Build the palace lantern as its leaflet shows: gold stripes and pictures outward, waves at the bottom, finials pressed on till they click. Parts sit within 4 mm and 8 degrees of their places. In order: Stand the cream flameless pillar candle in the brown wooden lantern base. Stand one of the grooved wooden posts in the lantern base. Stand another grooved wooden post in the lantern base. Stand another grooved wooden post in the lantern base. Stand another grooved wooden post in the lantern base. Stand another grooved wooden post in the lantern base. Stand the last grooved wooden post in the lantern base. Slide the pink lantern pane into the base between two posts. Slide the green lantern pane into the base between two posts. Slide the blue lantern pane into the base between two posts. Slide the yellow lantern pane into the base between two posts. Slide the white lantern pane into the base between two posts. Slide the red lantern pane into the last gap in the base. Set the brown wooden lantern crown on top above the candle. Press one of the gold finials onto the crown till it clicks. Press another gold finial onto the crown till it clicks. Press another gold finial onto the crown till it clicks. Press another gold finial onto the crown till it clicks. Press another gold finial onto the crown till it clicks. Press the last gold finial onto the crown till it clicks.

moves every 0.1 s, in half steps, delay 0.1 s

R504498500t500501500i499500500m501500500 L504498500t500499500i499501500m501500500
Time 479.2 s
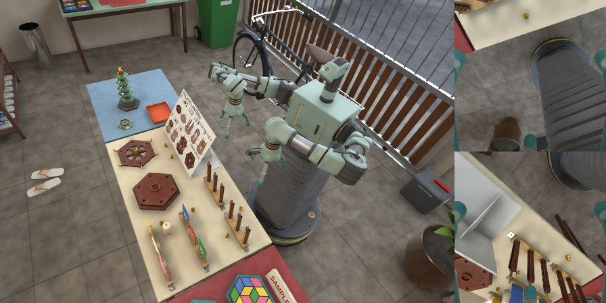C549 R527734496500600500565500424142t500418647i571541647m429541647e507700558 L562728425500600500435500576142t500582647i571459647m429459647e622676389

R504484500500502500500t500509500i492496500m508496500 L506490500t500491500i492505500m508505500
R504464500500504500500t500512500i490494500m510494500 L510478498t500488500i490506500m510506500
R502458499500506500500t500511500i491494500m509494500 L524468495t500489500i490505500m510506500
R504470499500506500500t500508499i491495499m509495499 L540464494t500492500i491505500m509505500
R504486499501506502500t500506500i491495500m509495500 L568468488t500494500i490505500m510506500
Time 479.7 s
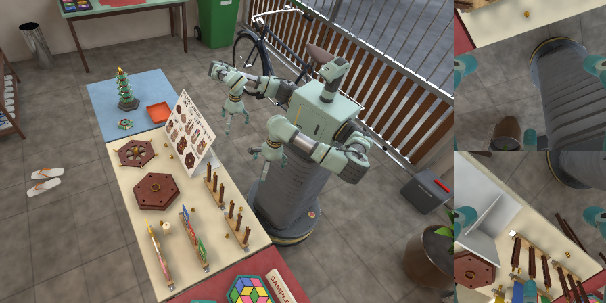C549 R527729496500600500563500423123t500431647i560535647m440535647e507697557 L564725425500600500435500576123t500570647i560465647m440465647e623674389

R504494499501506502500t500505500i491495500m509495500 L596472481t500495500i490506500m510506500
R503498501500506500500t500506500i490494500m510494500 L619482477t500495500i491506500m510505500
R504500500500506500500t500507500i490494500m510494500 L629492475t500493500i490506500m510506500
R504504500500508500500t500508500i490494500m510494500 L630506477t500492500i490506500m510506500
R502510499500508500500t500508500i490494500m510494500 L628520478t500492500i490506500m510506500
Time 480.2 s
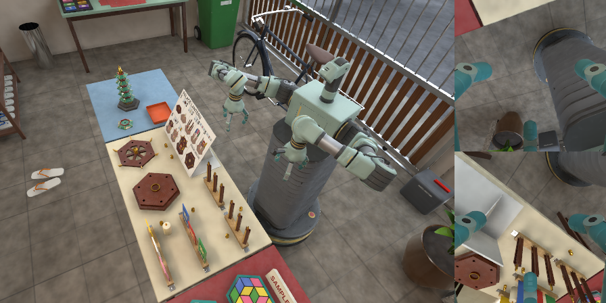C549 R527729496500600500560500420094t500440647i546526647m454526647e507697557 L587721420500600500435500576094t500560647i546474647m455474647e642672382

R502512499t500508500i490494500m510494500 L614534479t500492500i490506500m510506500
Rt500508500i490494500m510494500 L594544482t500491500i489506500m510506500
Rt500508500i496497500m504497500 L564548489t500491500i489506500m511506500
Rt500511500i496498500m504498500 L538546494t500489500i489506500m511506500
Rt500508500i499499500m501500500 L519534499500500500500t500488500i489506500m511506500
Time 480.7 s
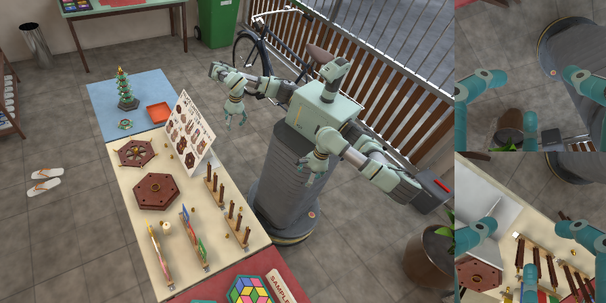C549 R527731495500600500557500418068t500453647i534519647m466519647e507698557 L608730416500600500435500576062t500547647i531482647m469482647e663679375

Rt500507499i488494497m512494497 Lt500488500i495503500m505503500
Rt500503500i499500500m501499500 Lt500487500i495503500m505503500
Rt500507499i493496498m507496498 L503498501t500487500
Rt500502500i505502501m495502501 Lt500493498i489506496m511507496
Lt500496500i499501500m501501500
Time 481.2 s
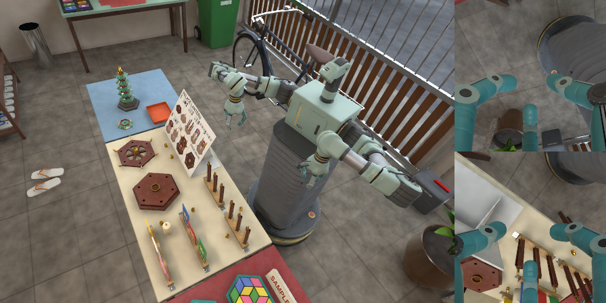C549 R527731495500600500557500418051t500463646i528516646m472516646e507698557 L609733416500600500435500576035t500527647i522487647m478487647e665682373

Lt500498500
hold
R503496503 L503496503t500499500
Li501499500m499499500
hold
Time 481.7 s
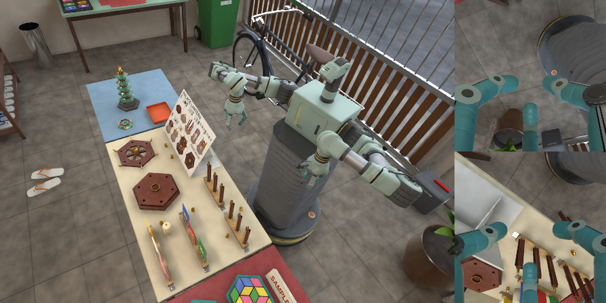C549 R527731496500600500557500418058t500463646i532518647m468518647e507698557 L610733416500600500435500576032t500524647i521488647m479488647e665682373

R503496501
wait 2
R503498501 B501500501
B507497508
B517493521
B528489534
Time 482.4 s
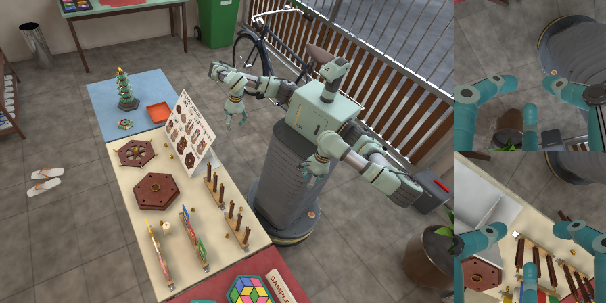C549 R527730495500600500558500419058t500463646i532518647m468518647e506698555 L610733416499600500434500575033t500524647i521488647m479488647e665682373

B538486545
B545483553
B550482559
B551482561
B549482559
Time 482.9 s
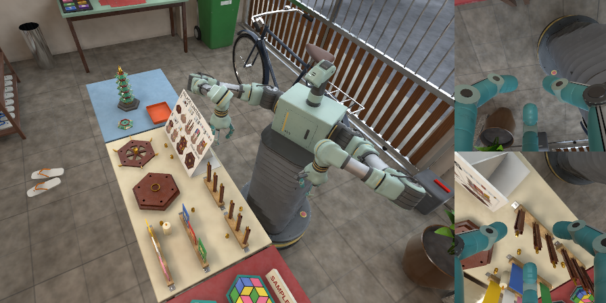C549 R509731467501600500571500430058t500463646i532518647m468518647e479698523 L605733403500600500422500563033t500524647i521488647m479488647e667682371

B544484553
B536487544
B527490532
B516493519
hold
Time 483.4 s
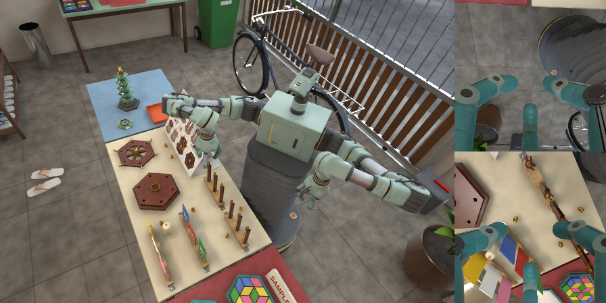C549 R498731435501600500583500444058t500463646i532518647m468518647e458698486 L603733389500600500412500548033t500524647i521488647m479488647e671682370

hold
hold
hold
hold
hold
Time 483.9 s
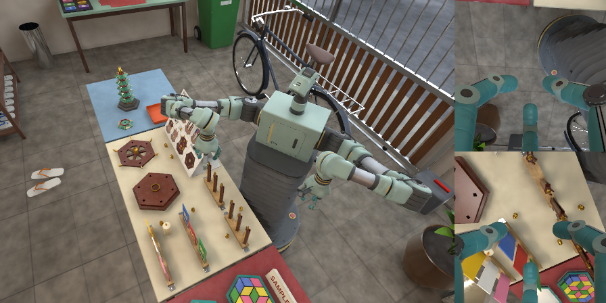C549 R498730434500600500583500444058t500463646i532518647m468518647e457698483 L604733390499600500412500547033t500524647i521488647m479488647e671682370

L500498500
hold
hold
hold
hold
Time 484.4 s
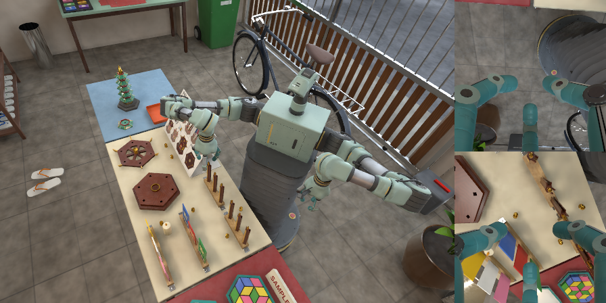C549 R497730433500600500583500445058t500463646i532518647m468518647e456698483 L603733389500600500412500547033t500524647i521488647m479488647e670682369

hold
R497490497
R493484494
R489482487
R481488477
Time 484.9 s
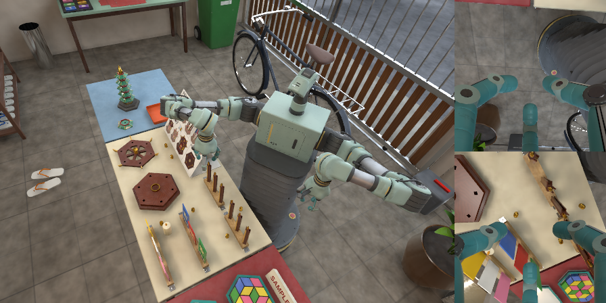C549 R497729433500600500583500445058t500463646i532518647m468518647e457697483 L603733389500600500412500547033t500524647i521488647m479488647e670682369

R459498453
R439508429
R426522415
R422532410
R422544412
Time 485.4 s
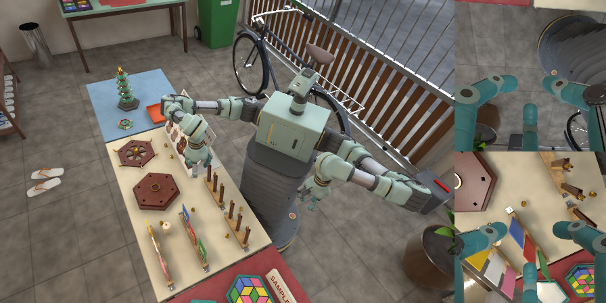C549 R487730421501600501583500445058t500463646i532518647m468518647e458695479 L603733389500600500412500547033t500524647i521488647m479488647e670682370

R424552415
R427564418
R430570421
R436580426
R443588432
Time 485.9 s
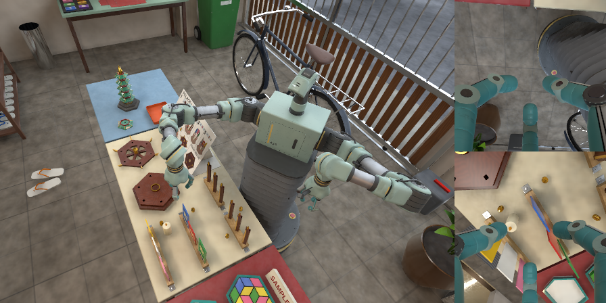C549 R469742401501600501583500444058t500463646i532518647m468518647e461700469 L603733389500600500412500547033t500524647i521488647m479488647e670682370

R449600442
R456608450
R467614463
R477614472
R488602485
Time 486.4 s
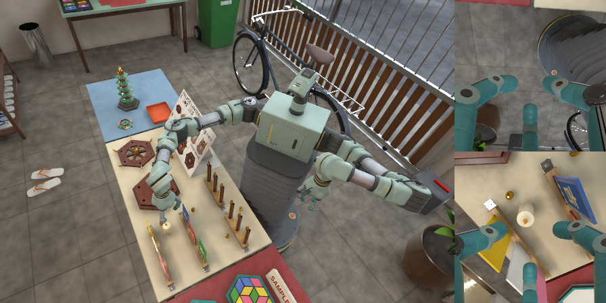C549 R457765388501600501583500445058t500463646i532518647m468518647e465712458 L603733389500600500412500547033t500524647i521488647m479488647e670682370

R495580493
R500546500
R503518501
hold
hold
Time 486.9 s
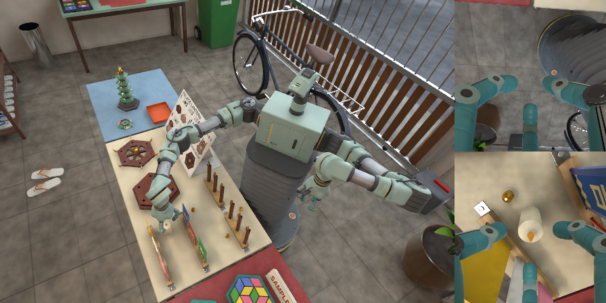C549 R455782386500600500583500445058t500463646i532518647m468518647e467722456 L603733389500600500412500547033t500524647i521488647m479488647e670682370

hold
R500522500
R502546499t500503500i496498500m504498500
R502558499t500511500i489494500m511494500
R503548501t500511500
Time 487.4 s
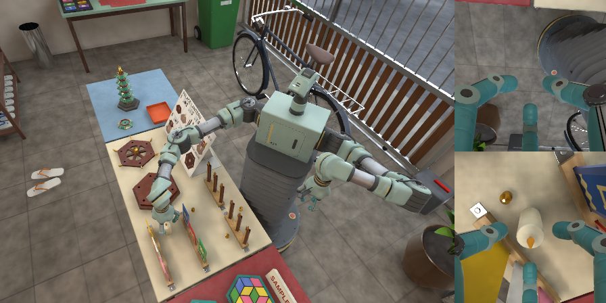C549 R455787386500600500583500445055t500464646i531517647m469517647e467724455 L603733389500600500412500547033t500524647i521488647m479488647e670682370

R501528502t500511500i489494500m511494500
Rt500502500i496498499m504498499
Rt500510497i486492494m514492494
Rt500518491i477487486m523487486
Rt500523488i472484482m528484482
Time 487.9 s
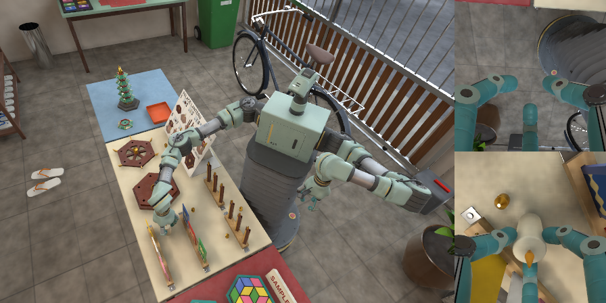C549 R455792385500600500583500444031t500476646i520511646m480511646e468728455 L603733389500600500412500547033t500524647i521488647m479488647e670682370

R501492504t500522489i473485483m527485483
R500468506
R498440511
R492418524
R484412544
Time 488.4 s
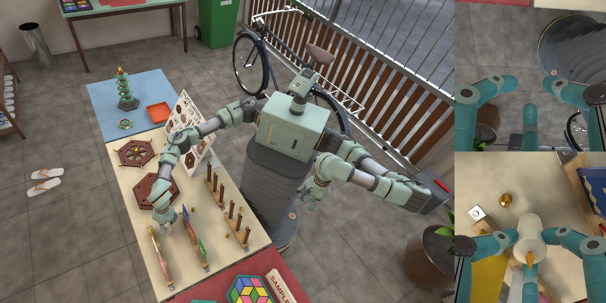C549 R455786386500600500583500444029t500477645i520511646m481511646e467725456 L603733389500600500412500547033t500524647i521488647m479488647e670682370

R476416567
R468424585
R461438596500500500500
R457450603t500523488i471483480m529483480
R457462608i470483480m530482480
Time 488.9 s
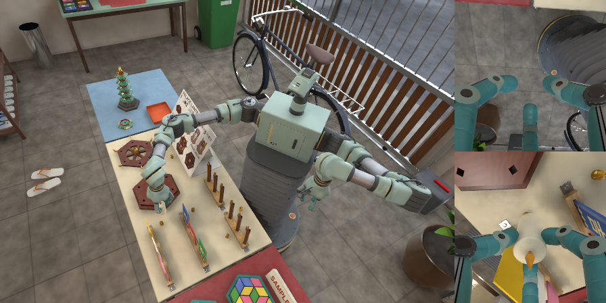C549 R448770403500600500583500445029t500477645i520511645m481511646e459715471 L603733389500600500412500547033t500524647i521488647m479488647e670682370

R456472610
R456484610
R458498610
R462510599
R468520585
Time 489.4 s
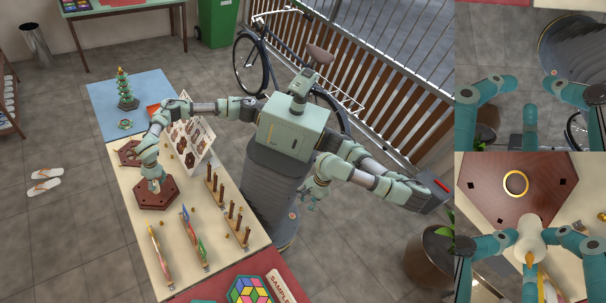C549 R438766428500600499583500445029t500477645i519511645m481511645e454712494 L603733389500600500412500547033t500524647i521488647m479488647e670682370

R477524560
R486526537
R494530519
R499532509
R501522504
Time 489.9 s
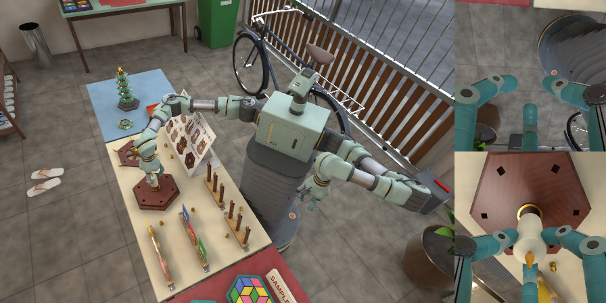C549 R434773438500600500583500445029t500477645i519511645m481511645e454715506 L603733389500600500412500547033t500524647i521488647m479488647e670682369

R503508501
hold
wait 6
R503498501
R504502500
R504508500
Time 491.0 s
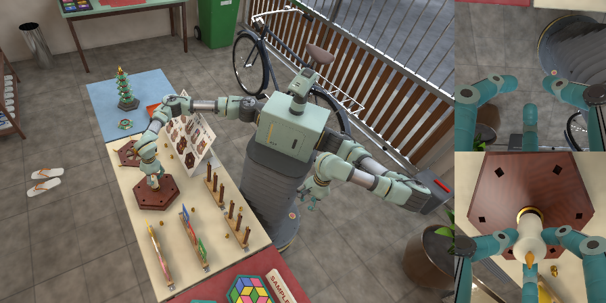C549 R434775438500600500583500445029t500477645i519511645m481511645e454716506 L603733389500600500412500547033t500524647i521488647m479488647e670682369

R504510500
R503510501
R503510501
R503510501
R503510501
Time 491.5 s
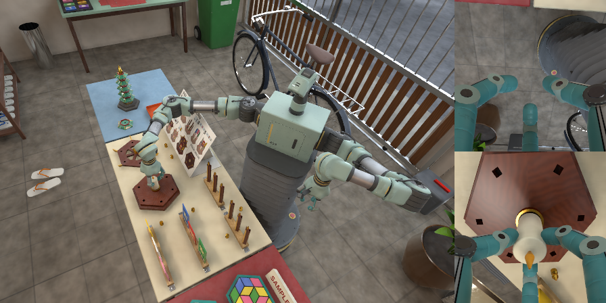C549 R434778438500600500583500445029t500477645i519511645m481511645e454717506 L603733389500600500412500547033t500524647i521488647m479488647e670682370

R503510501
R503510501
R503510501
hold
hold
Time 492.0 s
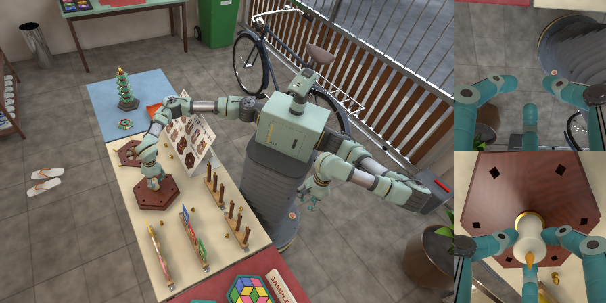C549 R434781438500600500583500445029t500477645i519511645m481511645e454718506 L603733389500600500412500547033t500524647i521488647m479488647e670682370

R503496501
hold
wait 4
Rt500515494i481490490m519488490
R503494501t500503499i496498499m504498499
Rt500499500i501500500m499500500
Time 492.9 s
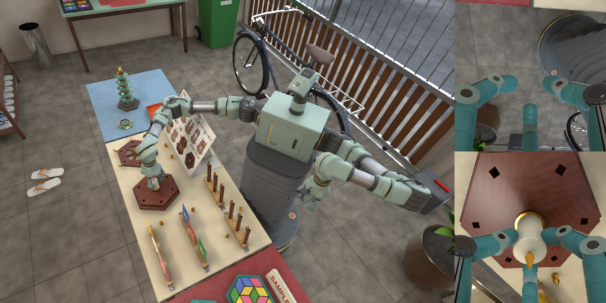C549 R434781438500600500583500445029t500477645i519511645m481511646e454718506 L603733389500600500412500547033t500524647i521488647m479488647e670682369

Rt500498500i502501500m498501500
Rt500497499i503501499m498501499
Rt500494500i506504500m494504500
Rt500490500i509506500m491506500
Rt500492501i508505501m492505501
